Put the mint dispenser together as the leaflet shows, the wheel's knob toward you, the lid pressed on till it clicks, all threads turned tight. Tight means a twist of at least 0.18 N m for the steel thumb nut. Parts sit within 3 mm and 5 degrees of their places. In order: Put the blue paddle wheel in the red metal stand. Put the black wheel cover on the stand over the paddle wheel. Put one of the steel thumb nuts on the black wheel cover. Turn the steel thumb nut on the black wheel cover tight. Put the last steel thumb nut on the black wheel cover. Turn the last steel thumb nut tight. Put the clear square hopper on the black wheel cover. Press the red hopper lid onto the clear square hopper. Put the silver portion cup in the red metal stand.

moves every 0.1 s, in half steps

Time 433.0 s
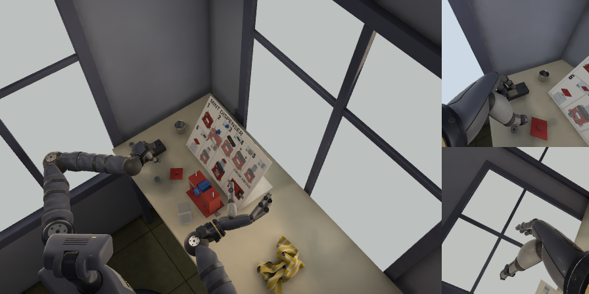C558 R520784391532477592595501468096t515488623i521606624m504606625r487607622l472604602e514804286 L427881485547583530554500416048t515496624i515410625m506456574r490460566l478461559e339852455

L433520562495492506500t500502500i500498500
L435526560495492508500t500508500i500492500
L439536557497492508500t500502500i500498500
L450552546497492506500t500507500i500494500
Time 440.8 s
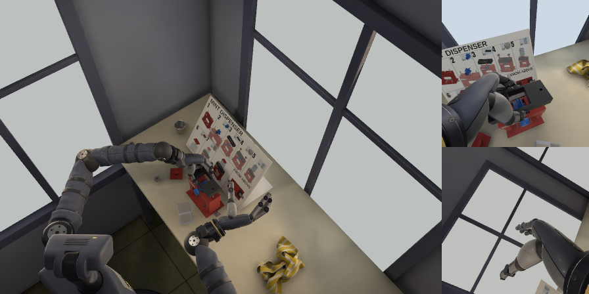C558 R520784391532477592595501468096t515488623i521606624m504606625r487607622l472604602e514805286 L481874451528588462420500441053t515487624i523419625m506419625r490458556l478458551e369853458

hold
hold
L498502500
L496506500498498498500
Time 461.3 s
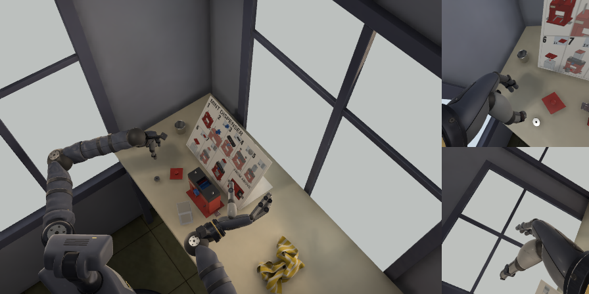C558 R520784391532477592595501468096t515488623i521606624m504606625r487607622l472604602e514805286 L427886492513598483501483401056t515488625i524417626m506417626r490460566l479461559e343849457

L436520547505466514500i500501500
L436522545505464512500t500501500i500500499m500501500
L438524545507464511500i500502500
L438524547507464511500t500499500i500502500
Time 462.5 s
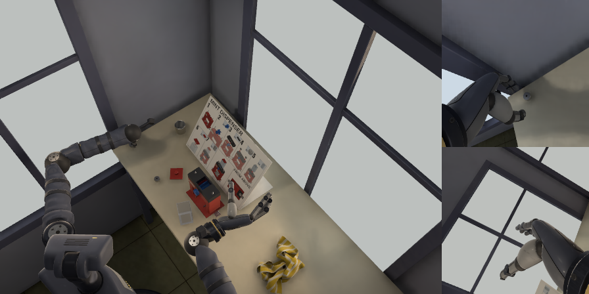C558 R520784391532477592595501468096t515488623i521606624m504606625r487607622l472604602e514805286 L395903515500600500563500422050t515485624i524421625m506421626r490460566l479461559e340853456

hold
hold
L498516504500504500500
L497532510500508500500
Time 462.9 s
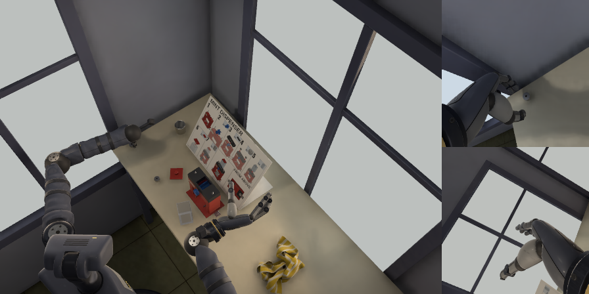C558 R520784391532477592595501468096t515488623i521606624m504606625r487607622l472604602e514805286 L394905516500600500562500422050t515485624i524421625m506421626r490460566l479461559e340854456

L495544512500512500500
L495544512500512500500
L495538508502508500500
L499528506502506498500
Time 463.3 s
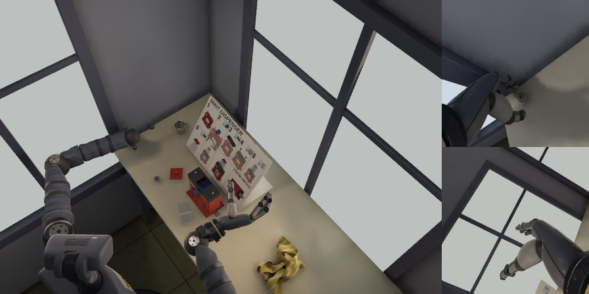C558 R520784391532477592595501468096t515488623i521606624m504606625r487607622l472604602e514805286 L393914518500600500556500417050t515485624i524421625m506421626r490460566l479461559e339857455

L500524502
L500522500
L500514500
hold
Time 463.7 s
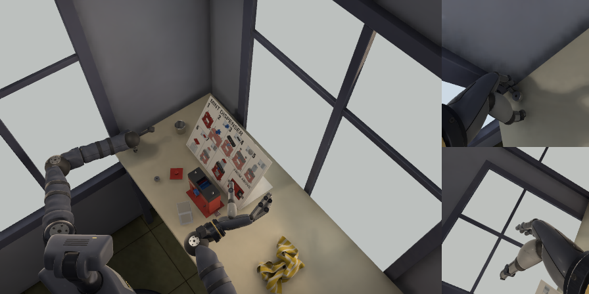C558 R520784391532477592595501468096t515488623i521606624m504606625r487607622l472604602e514805286 L393919519500600500555500416050t515485624i524421625m506421626r490460566l479461559e338858455

hold
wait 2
Lt500496500i500504500m500505500
Lt500488500i500512500m500512500
Lt500488500i500512500m500512500
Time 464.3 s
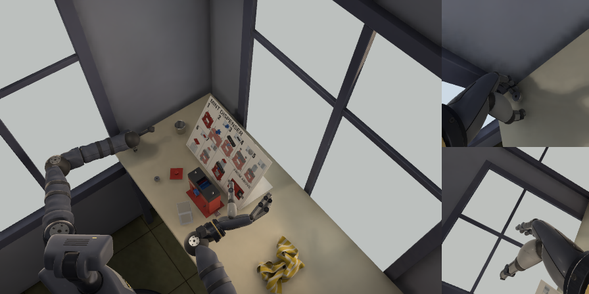C558 R520784391532477592595501468096t515488623i521606624m504606625r487607622l472604602e514805286 L393918519501600501555500416041t515481625i524426625m506426626r490460566l479461559e338858455

Lt500489500i500512500m500513500
Lt500489500i500511500
Li500505500m500506500
Lt500498499i500501499m500502499
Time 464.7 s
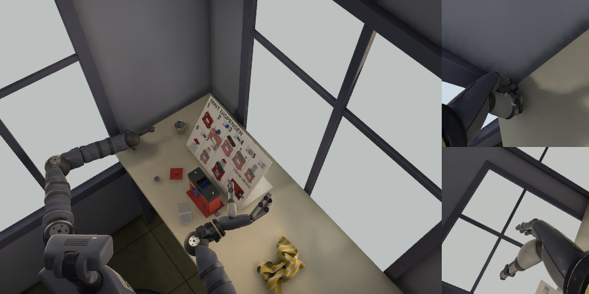C558 R520784391532477592595501468096t515488623i521606624m504606625r487607622l472604602e514805286 L393918519501600501555500416020t515471625i524436626m506437626r490460566l479461559e338858455

Lt501493497i499503498m500504497r500499498l500500499
Lt501487495i498506497m500507496r500500497l500500497
Lt501486495r500500497
Lt501486496i499507498m500507498r500500497l501500497
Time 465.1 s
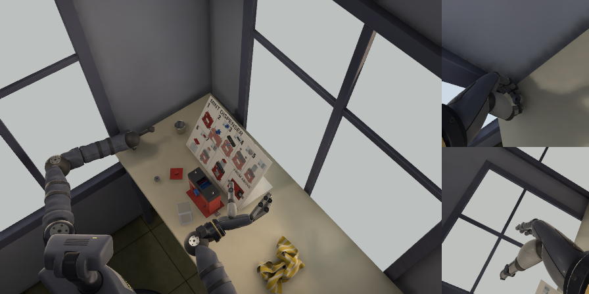C558 R520784391532477592595501468096t515488623i521606624m504606625r487607622l472604602e514805286 L393918519501600500555500416019t515471624i523436625m507438625r490460563l479461557e338858455

Lr500500497
Lr500500497l501499498
Lr500500497l500500498
hold
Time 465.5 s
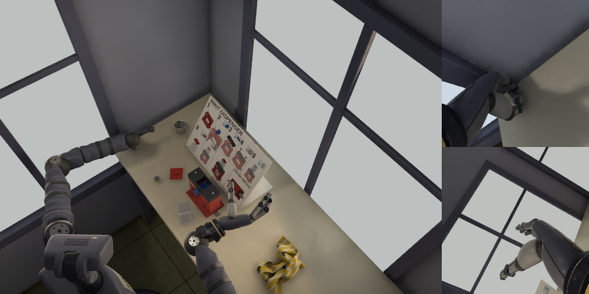C558 R520784391532477592595501468096t515488623i521606624m504606625r487607622l472604602e514805286 L393918519501600501555500416019t515471624i524437625m507438626r490460559l479460554e338858455

L500496500m499507497r500499497l500500498
L500478498
L504456496
L521440482r499499499l500499499
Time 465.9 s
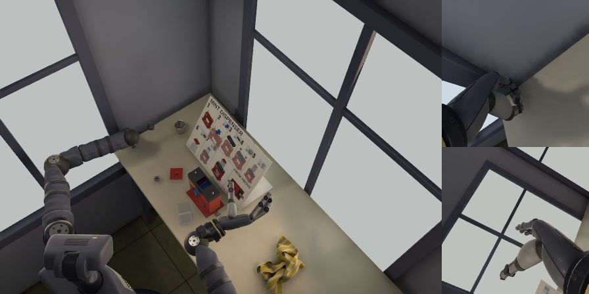C558 R520784391532477592595501468096t515488623i521606624m504606625r487607622l472604602e514805286 L394912518501600501555500416019t516471624i524437625m506438625r491459557l479460552e338857455

L541432464500498500500
L560440449e533478511
L571450442498498502500r500498499l500499499
L575456438498496502500
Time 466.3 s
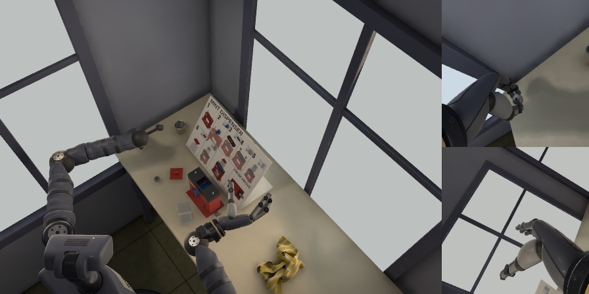C558 R520784391532477592595501468096t515488623i521606624m504606625r487607622l472604602e514805286 L408900507500600500556500417018t516471624i524437625m506438625r490457556l478459551e344853457

L575460438
L577464435500498500500e559492507
L577466435500498500500e567474507
L577466435498496500500e569452504
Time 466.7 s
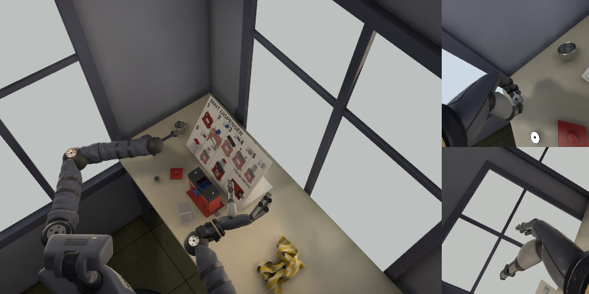C558 R520784391532477592595501468096t515488623i521606624m504606625r487607622l472604602e514805286 L424892493500600501558500418018t516471624i524437625m506438625r490457556l478458551e358850459

Re500496500 L577466435e572440498
L577466435500498500500e572434492
L577466435500498500500e577436486
L577464435500496500500e580434477
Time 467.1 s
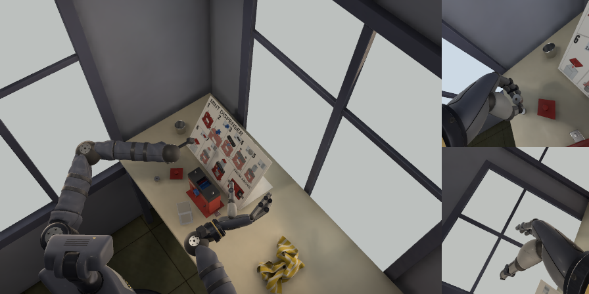C558 R520785391532477592595501468096t515488623i521606624m504606625r487607622l472604602e514805286 L439886480500600501559501419018t516471624i524437625m506438625r490457556l478458551e374837457

L577464435e582430469
L575466436498498500500e581434461
L577464435498498500500e580434451
L577466435500498500500e582438443
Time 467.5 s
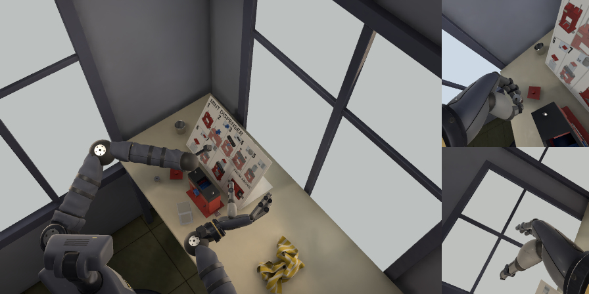C558 R520784391532477592595501468096t515488623i521606624m504606625r487607622l472604602e514805286 L458877465500600500561500421018t516471624i524437625m506438625r490457556l478458551e392822449

L577466435500496498500e581444435
L577466435e577464435
L577468435500498500500
L577474435500498500500
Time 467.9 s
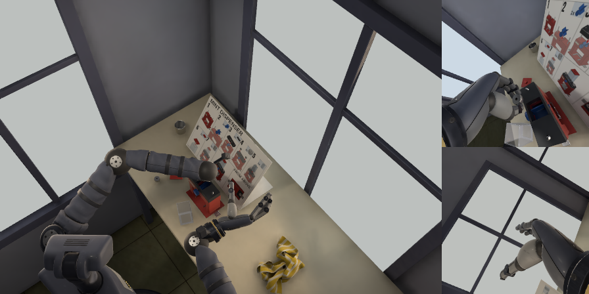C558 R520784391532477592595501468096t515488623i521606624m504606625r487607622l472604602e514805286 L475870450500600501563501423018t516471624i524437625m506438625r490457556l478458551e410814435

L577484435500498500500
L571502442500498500500e572542444
L560520451500498498500e560548453
L534534473500498498500e534542477
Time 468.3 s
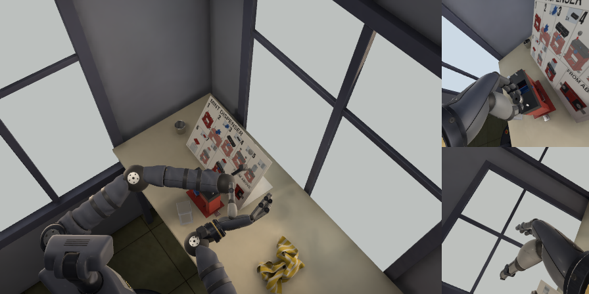C558 R521784391532477592595501468096t515488623i521606624m504606625r487607622l472604602e514805286 L489871439500600500565500424018t516471624i524437625m506438625r490457556l478458551e425822422

L509534491e512534501
L498522500t499487496
hold
hold
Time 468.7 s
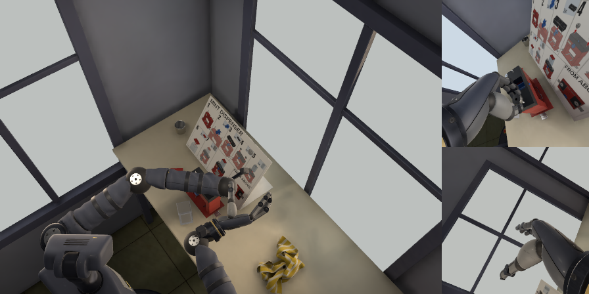C558 R520784391532477592595501468096t515488623i521606624m504606625r487607622l472604602e514805286 L490876438500600500565500424018t515471624i524437625m506438625r490457556l478458551e427826422

hold
L500500500
hold
L498500502
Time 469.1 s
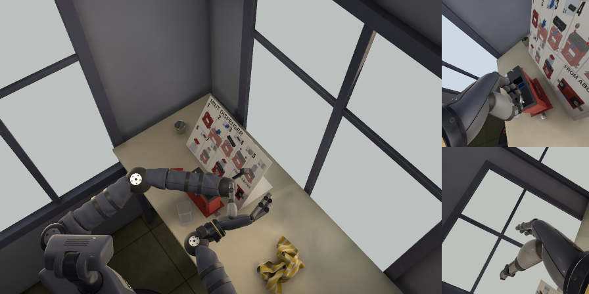C558 R520784391532477592595501468096t515488623i521606624m504606625r487607622l472604602e514805286 L490876438501600500565500424018t515471624i524437625m506438625r490457556l478458551e426826422

L498500502
hold
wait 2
Lt501487496
L500502498500498502500
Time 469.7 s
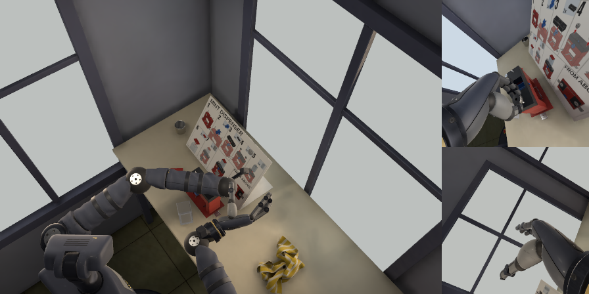C558 R520784391532477592595501468096t515488623i521606624m504606625r487607622l472604602e514805286 L490876439500600500565500424018t515471624i524437625m506438625r490457556l478458551e426826423

L502504496
L502508496
L500510498
L498512500
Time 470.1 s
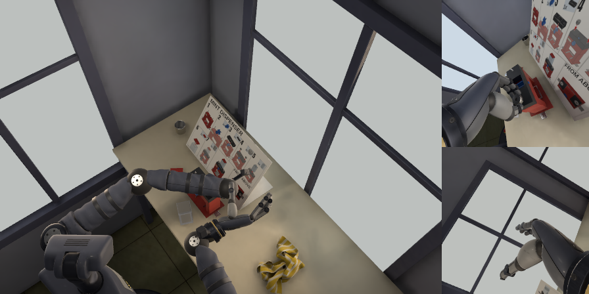C558 R520784391532477592595501468096t515488623i521606624m504606625r487607622l472604602e514805286 L490878438500600500565501424018t515471624i524437625m506438625r490457556l478458551e427827422

L498512500
L500508500
L500504500
hold
hold
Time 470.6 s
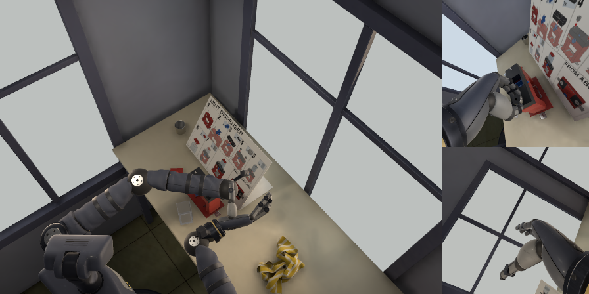C558 R520784391532477592595501468096t515488623i521606624m504606625r487607622l472604602e514805286 L490879438500600500565501424018t515471624i524437625m506438625r490457556l478458551e427828422

hold
hold
hold
L500498498
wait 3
L498496498500502500500
L498496498498518500500
L498498500498540500500e473494534
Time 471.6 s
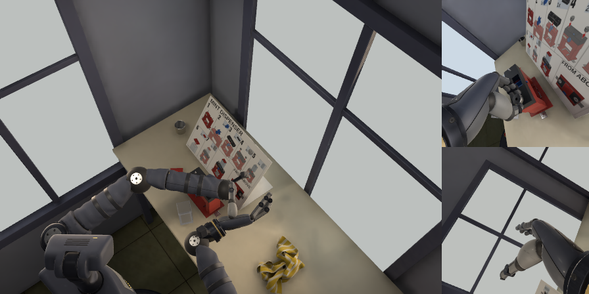C558 R521784391532477592595501468096t515488623i521606624m504606625r487607622l472604602e514805286 L490879438499600500558500418018t516471624i524437625m506438625r490457556l478458551e426828424

L498496500500566498500
L498496500500588498500e441470557
L498498500500598500500
L498498498500598500500
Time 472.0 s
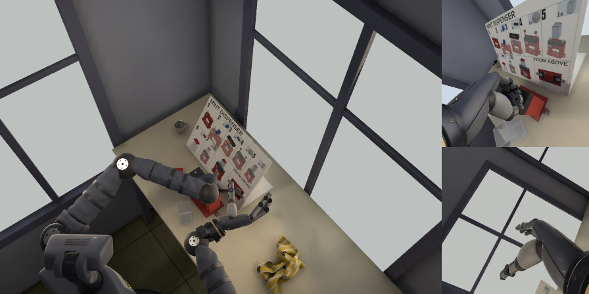C558 R520784391532477592595501468096t515488623i521606624m504606625r487607622l472604602e514805286 L490879438499600500495500400018t516470624i524437625m506438625r490457556l478458551e414823435

L500498498498598500500
L500498498498598500500
L498498498498598498500
L498498498498598498500e431520542
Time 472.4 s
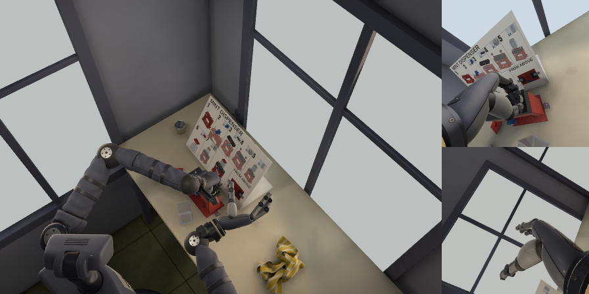C558 R520784391532477592595501468096t515488623i521606624m504606625r487607622l472604602e514805286 L490879438499600500429500429018t516470624i524436625m506438625r490457556l478458551e398826447

L500498498498596500500
L500498496500594500500
L498498496498590498500
L498498498498588498500
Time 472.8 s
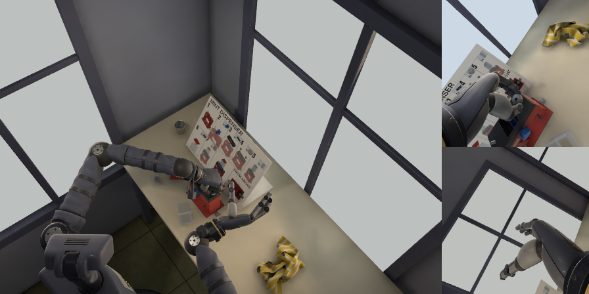C558 R521784391532477592595501468096t515488623i521606624m504606625r487607622l472604602e514805286 L490879438499600501400500492018t515470623i524436625m506437625r490457556l478458551e388832453

L498498498498586500500
L500496498498586500500
L500498498498588500500t500489497i499508498m500508497e545552488
Re502502500 L498498498498592500500
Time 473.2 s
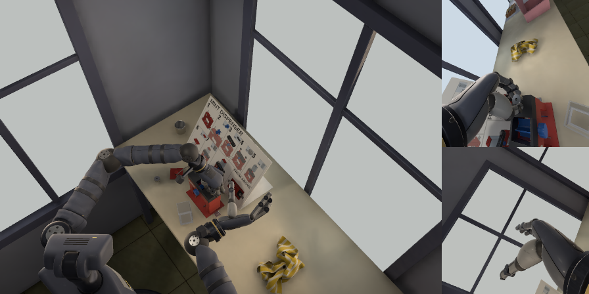C558 R520784391532477592595501468096t515488623i521606624m504606625r487607622l472604602e514804286 L490879438500600500416500554018t515470624i524437625m506437625r490457556l478458551e392843453

L498498498498596502500
L498498496500600502500e594492446
L498498496500584500500t500493498i499504499m500505498
Lt500498500i499500500m500501500
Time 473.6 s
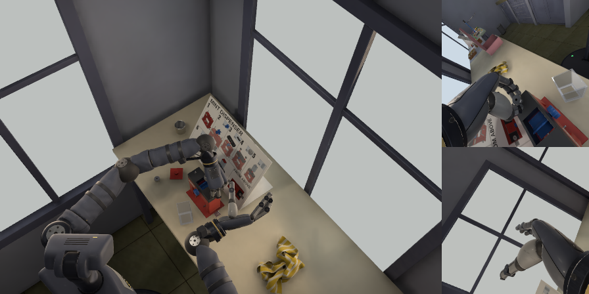C558 R521785391532477592595501468096t515488623i521606624m504606625r487607622l472604602e514805286 L490879438500600499465500594019t515472624i524438625m506438625r490457556l478458551e410844443

L496498498500490500500t500500499i500498500m500498500
L496498500502442500500t500501499i501496500m500496500e435504543
L496500502502412500500t501502499i501495500m500495500
L498500500500400500500t501502500i500495500m500496500
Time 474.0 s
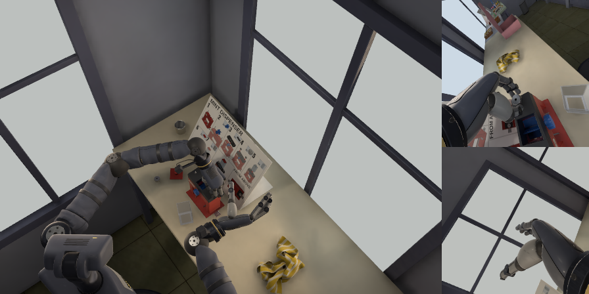C558 R520784391532477592595501468096t515488623i521606624m504606625r487607622l472604602e514805286 L490879438499600500427499568026t515474623i524433625m506433626r490457556l478458551e400844449

L500500500500400500500t500501500i500497500m500497500e426470532
L500500498500406498500m500497500r500501502l500501501
L500498498500412498500t500501501i500499500r500502504l500501504
L500498498500414500500r500503505l500501503
